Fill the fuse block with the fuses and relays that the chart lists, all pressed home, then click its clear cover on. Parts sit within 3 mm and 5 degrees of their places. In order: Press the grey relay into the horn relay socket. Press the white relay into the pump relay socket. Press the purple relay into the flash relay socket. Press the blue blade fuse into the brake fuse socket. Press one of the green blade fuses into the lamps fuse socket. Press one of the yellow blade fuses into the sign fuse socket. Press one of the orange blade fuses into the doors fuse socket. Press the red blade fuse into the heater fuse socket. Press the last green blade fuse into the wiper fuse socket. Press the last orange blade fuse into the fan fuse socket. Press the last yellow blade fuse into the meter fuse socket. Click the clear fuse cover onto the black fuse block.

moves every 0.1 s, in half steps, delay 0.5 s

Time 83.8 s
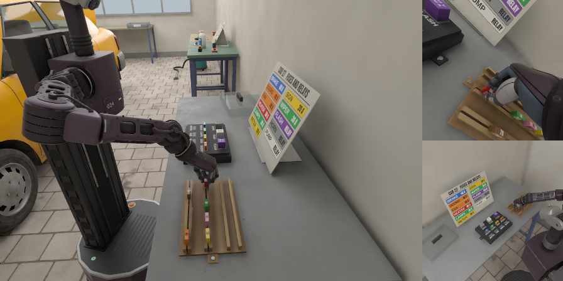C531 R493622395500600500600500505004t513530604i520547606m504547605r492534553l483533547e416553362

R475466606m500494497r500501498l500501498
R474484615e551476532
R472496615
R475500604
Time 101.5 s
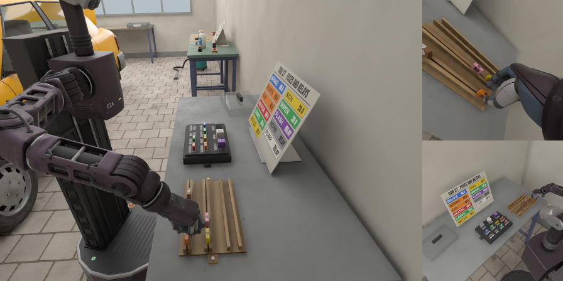C531 R483617345500600500600500505020t513523604i520556605m505555605r492534556l482533550e397557355

Rt500505500i500494500m500495500
Rt500504500i500495500m500495500
Rt500504500i500494500m500495500
Rt500503499i499498499m500499499
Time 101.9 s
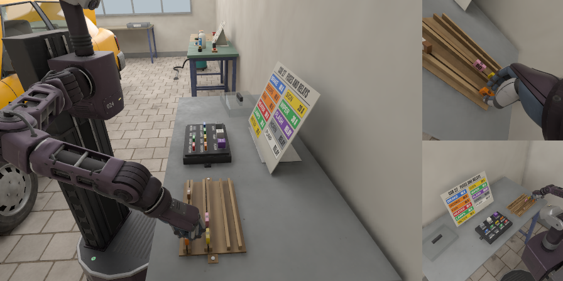C531 R483622345500600500600500505016t513525605i520554605m505553606r492534556l482533550e398558355

Rt501509497i499497498m500497498r500500499l500500499
Rt501514495i498495498m500495497r500500497l500500498
Rt502515495i499494498m500494497
R498494504i498492497m500493496l501500498
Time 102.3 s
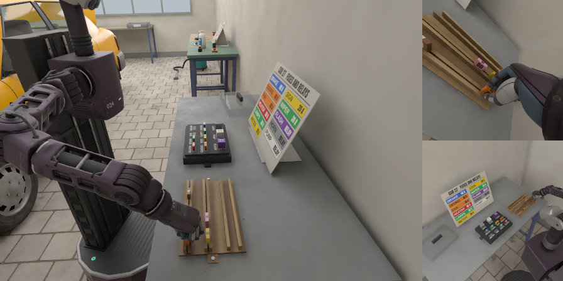C531 R483623345500600500600500505007t513529605i521548606m505548606r492534556l482533550e398558356

R498482504r500500498l501500498
R498464510t501513495m499493497r500500498
R499448523r500500498l500500498
R501438543
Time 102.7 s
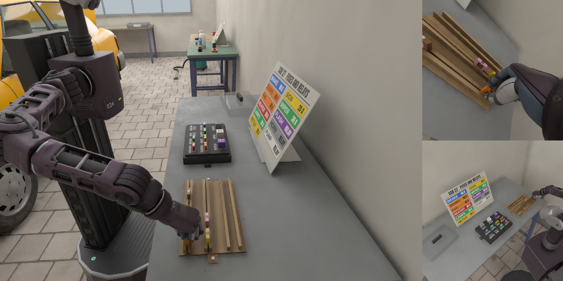C531 R483623345500600500600500505005t513530604i520548606m505548605r492534554l482533548e398558356

R500436562i499493498r500500498l500500498
R499446582e484474501
R499462600
R500478610m500494497r500501498l500501499
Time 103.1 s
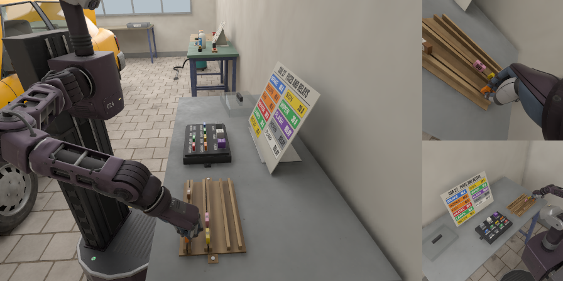C531 R483618346500600500600500505004t513530604i519547605m505547605r492533552l483533546e396557355

R500492616
R500498616
R500500616
R501500615
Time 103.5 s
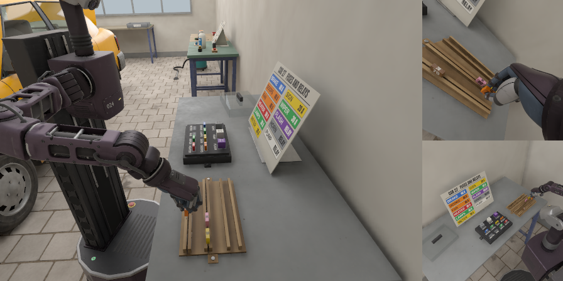C531 R482607359500600500600500505004t512530604i520547606m505547605r492533550l482533544e393552355

R500500613r499501499l500501499e554482515
R500500616e560476519
R498498617e569478526
R498500617e578486532
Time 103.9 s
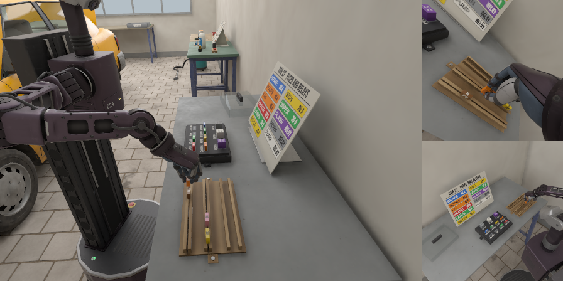C531 R482605382500600500600500505004t512530604i520547606m505547605r492534548l482534544e398550356

R500498616e583486541
R500500616e588484553
R500500616
R500500616
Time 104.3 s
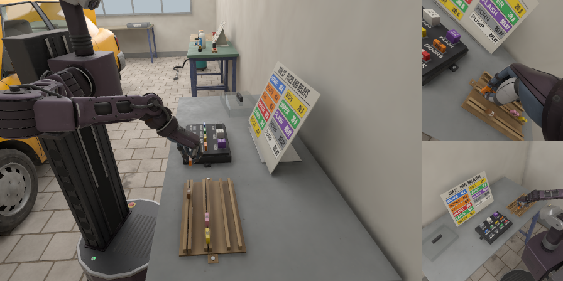C531 R481605402500600500600500505004t512530604i520547606m505547605r491535547l482535543e407547359

R498498617
R499498615e581476589
R499500609e569460600
R499502598e555454599
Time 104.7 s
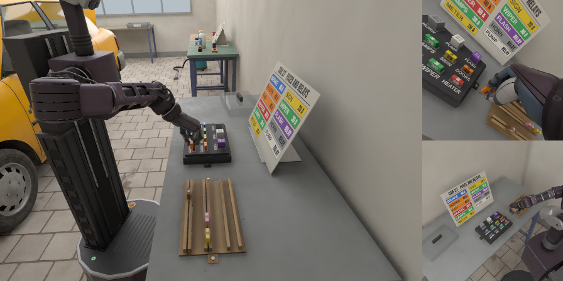C531 R481605425500600500600500505004t512530604i520547606m505547605r491535547l482535543e423543368

R499504579e540472583
R497512556e530494560
R498528534e522514534
R499536517
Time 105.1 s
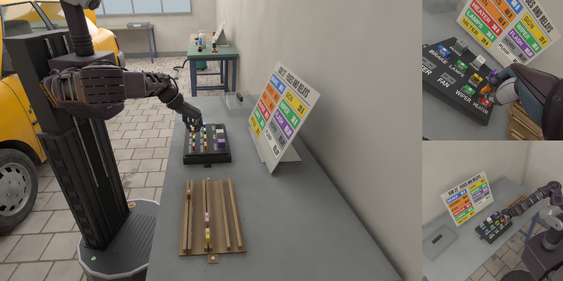C531 R480605451500600500600500505004t512530604i520547606m505547605r491535547l482535543e444538389

R500530508
R498520504
R499510501
hold
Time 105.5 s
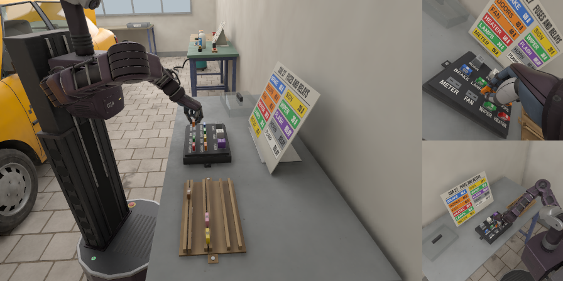C531 R480606465500600500600500505004t512530604i520547606m505547605r491535547l482535543e449535401

R499502501
hold
hold
hold
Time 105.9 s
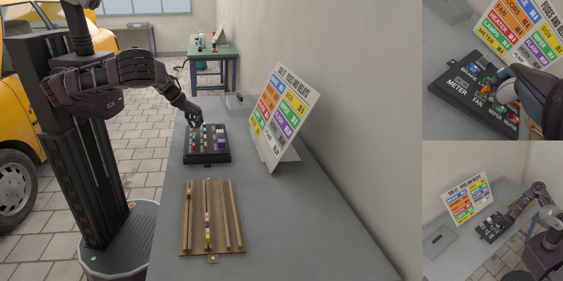C531 R480612467500600500600500505004t512530604i520547606m505547605r491535547l482535543e452539404

R499502501500502494500
R499508501500502492500
R497514503
R497516503
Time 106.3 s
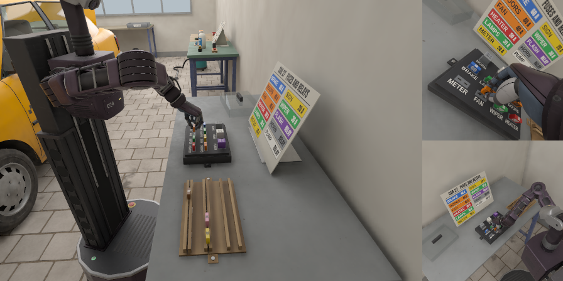C531 R480613467500600500600500505004t512530604i520547606m505547605r491535547l482535543e452540404

R499512501
hold
hold
Rt502518493i498491496m500492496r500501500
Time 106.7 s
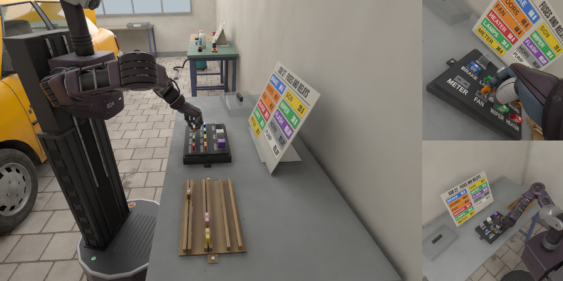C531 R480614467503600501600497504004t512530604i520547606m505547605r491535547l482535543e453541404

R499504501t504531484i497484492m499485492r500501501l500500501
R496508501t507542471i495477487m498479487
R496512501t507542470
R499518501m498479486r500500499
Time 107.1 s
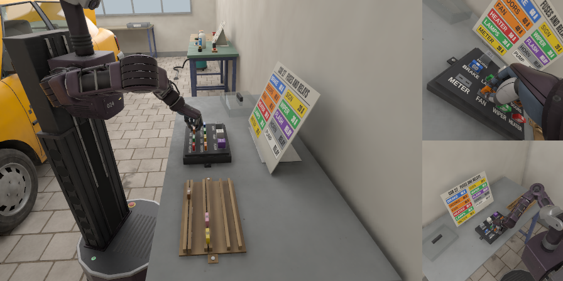C531 R479616467503600501600497504004t512530604i520547606m505547605r491535547l482535543e453543404

R499522501l500500499
R497526500
R499530501
R499528501
hold
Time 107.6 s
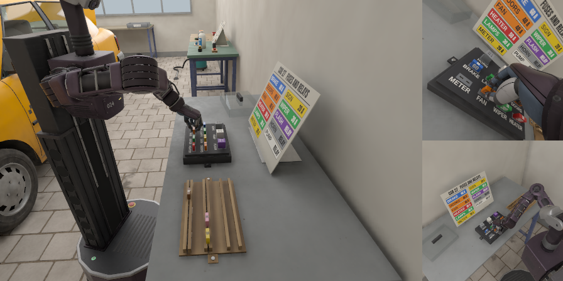C531 R479617467504600501600496504002t512532604i520547605m506547605r491536548l481535544e454544404

hold
R499508501t503524489i497488495m499488494
R499498501t501500500i500499500m500499500e499488501
R500494500t500498500i500502500m500502500
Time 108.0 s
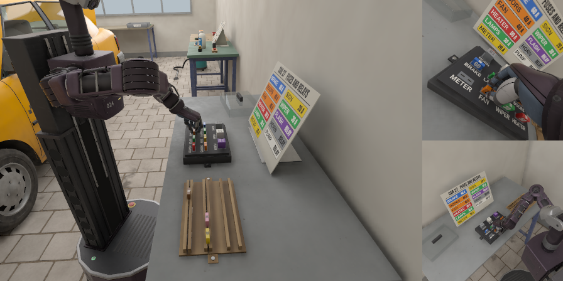C531 R479619467504600501600496504002t512532604i520547605m505547604r491536547l481535543e454545405

Rt500496500i501504500m501504500
R499496501t500495499i500506499m500506499r500500501l500500501
Rt500495500m500505500r500497503l501497503
Rt501497500i500503500m500502500r500498505l500499503
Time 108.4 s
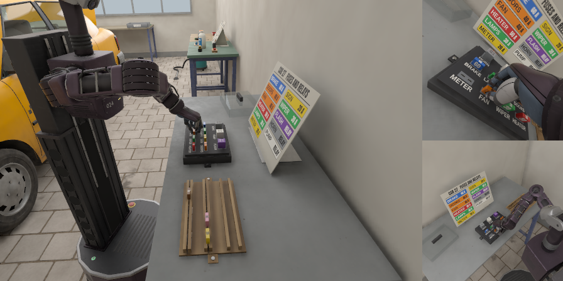C531 R479618467504600501600496504003t512532604i519547605m504548605r491536547l481535543e454545405

Rt501499501r500499503l501499505
Rr500500502l501500504
R499494501t500498500i500502500m500502500r500500502
R499486501l500499502
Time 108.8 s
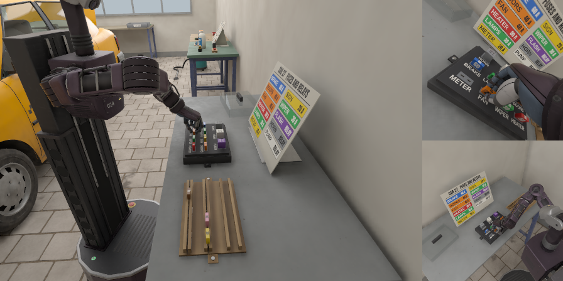C531 R479618467503600501600497504011t512528604i520551605m505551605r491536547l481535543e454544405

R499474499r500500502l500500501
R500464492r500500502l500500501e485464489
R501462477e477458480
R502472460e472468466
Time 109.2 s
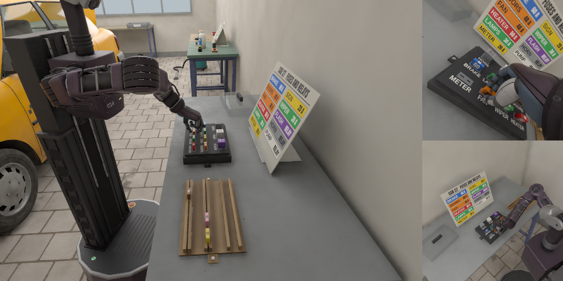C531 R479617467503600501600497504017t513524604i520554605m505553605r492534552l482533548e454543405

R506484441r500500501e466482444
R508494423e457494428
R509498408e446500419
R511500399499500501500e437502419
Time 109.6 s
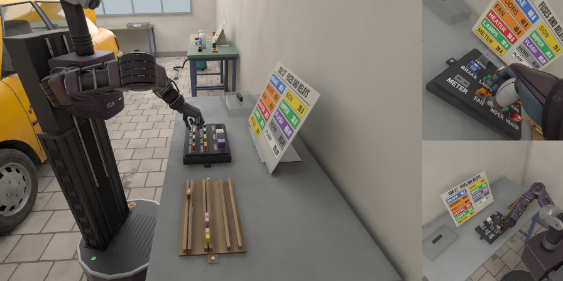C531 R480612465503600501600497504020t512523604i520556605m505556605r492533554l482533550e451537402

R509500397e432502422
R511500396e429508427
R511498396e426520430
R512498397499500501500e425534433
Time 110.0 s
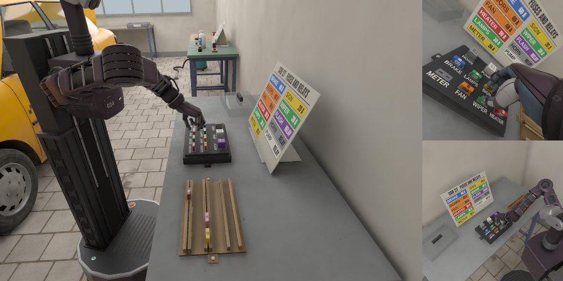C531 R481609455503600501600497504020t512523604i520556605m505556605r492533555l482533550e445535393

R511500396e425544438
R511500396e427536450
R510500394e437530463
R511498396499500501500e442528469
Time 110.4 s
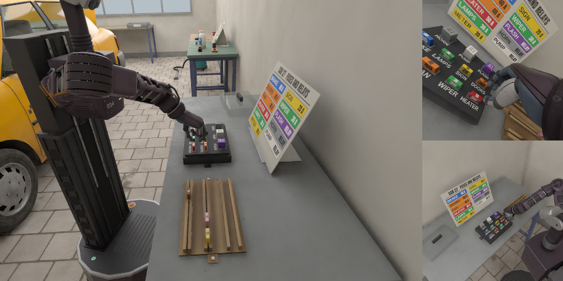C531 R484609433503600500600497504020t512523604i520556605m505556605r492533555l482533550e432536377

R511500396
R511500396
R511504396
R511510396499500501500
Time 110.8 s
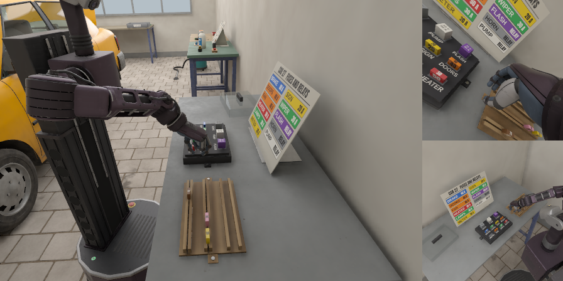C531 R487609409502600500600498504020t512523604i520556605m505556605r492533555l482533550e414544363

R511520396
R511530396
R511534399
R511530401
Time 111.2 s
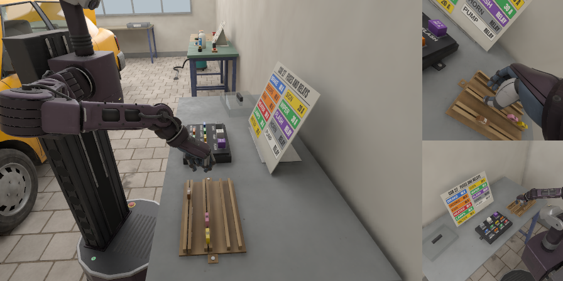C531 R490609387502600500600498504020t512523604i520556605m505556605r492533555l482533550e406548359

R509518414500498500500
R508506431
R504500451e515506505
R503498470497500500500e514502504
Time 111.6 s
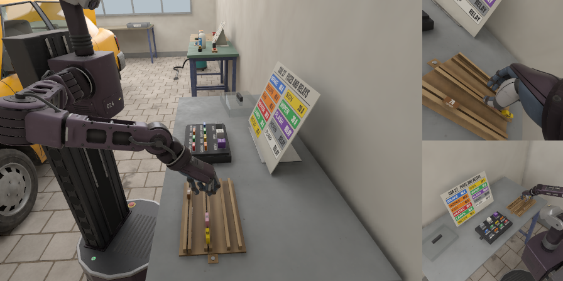C531 R492613369501600500600499504020t512523604i520556605m505556605r492533555l482533550e405551358

R502496485
hold
R499498499
hold
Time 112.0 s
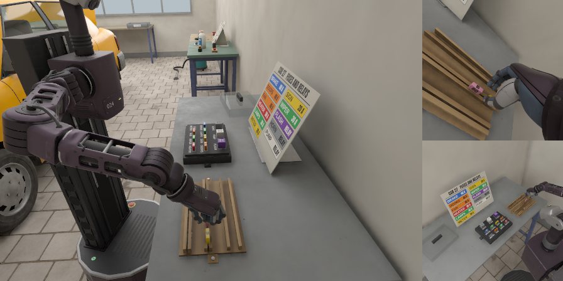C531 R495618349500600501600500505020t512523604i520556605m505556605r492533555l482533550e409557358

hold
hold
R499508501
R499518501
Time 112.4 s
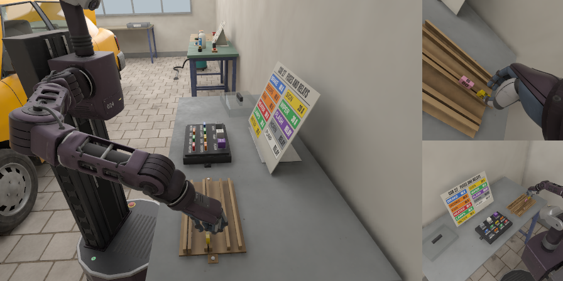C531 R495617346501600500600499505020t512523604i520556605m505556605r492533555l482533550e410557359

R499522501
R499522501t500504500i500496500m500496500
R500514503
R498508504i500495500m500496500
Rt500503500i500495500m500496500
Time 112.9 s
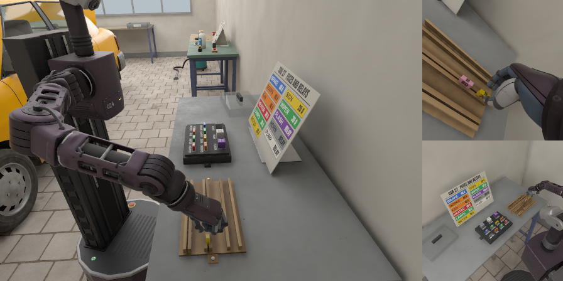C531 R495619345501600500600499505020t512523604i520556605m505556605r492533555l482533550e410558359

Ri500495500m500496500
Rt500503500i500495500m500496500
Rt500503500i500495500m500496500
Rt500499500i500495500m500496500
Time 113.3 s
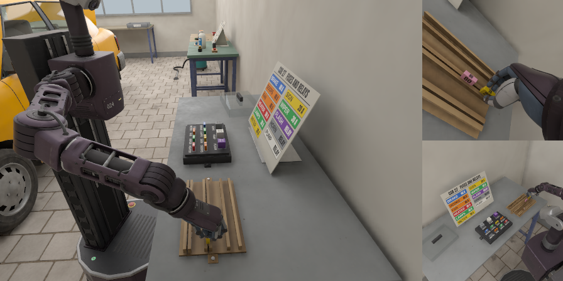C531 R495623345500600500600500505015t513525604i520553605m505553605r492533555l482533550e410560359

Rt500501500i500498500m501500500
Rt501507498i499497498m500498498r500501499l500500499
R499492501t501514496i499496498m500497498r500500497l500500498
R497480503t502514495i498494497m499495497l501500498
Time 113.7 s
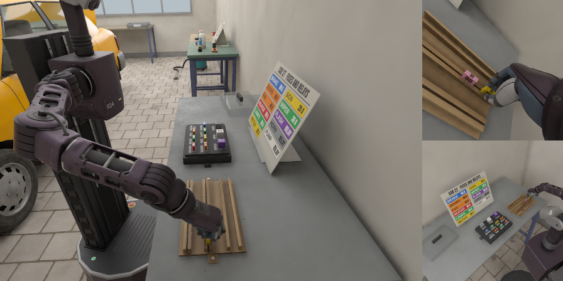C531 R495623345501600500600499505008t513528604i520548605m505548605r492533555l482533550e410560359

R498462510m500494498r500500498l501501498
R497448524i498492497r500500498l501501498
R496438544t501512496r500500498
R494436565m499494497r500500498l500500498e478460496
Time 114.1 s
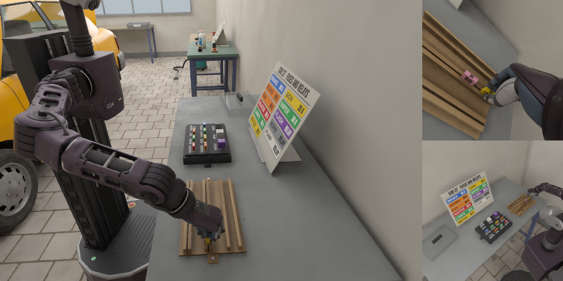C531 R495623345501600500600499505007t513527604i520546606m505547605r492534555l482533550e410560359

R490446584e479458498
R489464601i499493497r500500498l500500498
R489480616
R489492616
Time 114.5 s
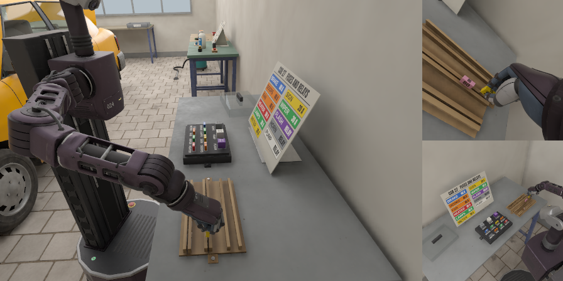C531 R495615348501600500600499505004t513529604i520546605m506547605r492534552l483534547e407555358

R489498616r500501498l500501498
R488500618e524480511
R488500621
R488498618
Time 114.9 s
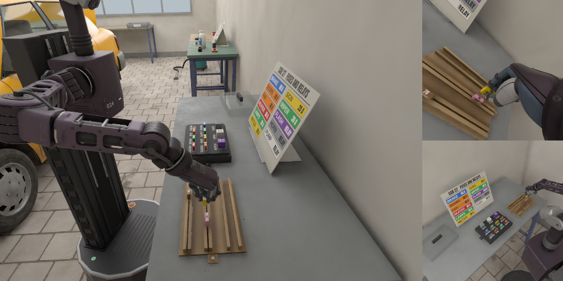C531 R493606365501600499600499505004t513529604i520546605m505546605r492534550l482534545e404548358

R488500618r500501500
R490500617
R489500616e563486534
R487500617e569482543
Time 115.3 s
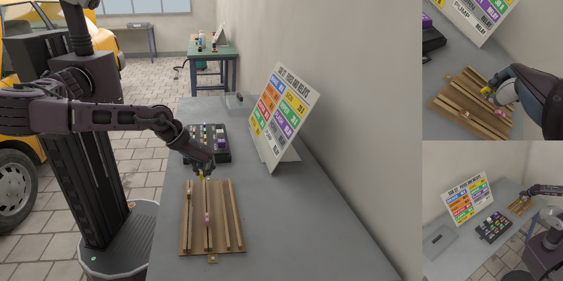C531 R490605386501600499600499505004t513529604i520546605m505546605r492534548l482535543e407546359

R490498617
R488498618
R488498618
R489500616e575488577
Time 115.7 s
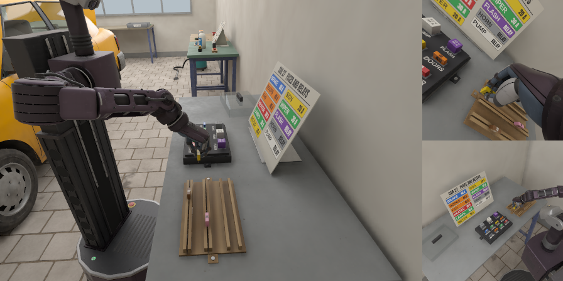C531 R488605409501600500600500505004t513529604i520546605m505546605r492535547l482535543e416543364

R488500618e575488589
R487500617e566478600
R489500616e557472608
R489498610e547478606
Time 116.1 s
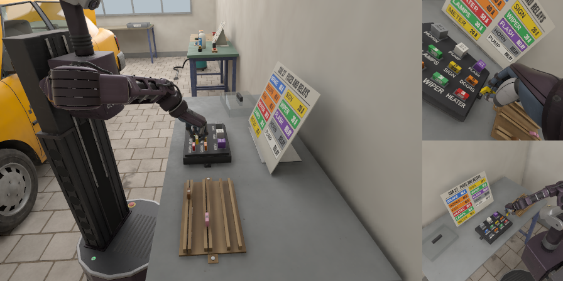C531 R485605433500600500600500505004t513529604i520546605m505546605r492535547l482535543e431540374

R489500599e538490595
R489504583e526488585
R493514561e516488569
R497526538e513504547
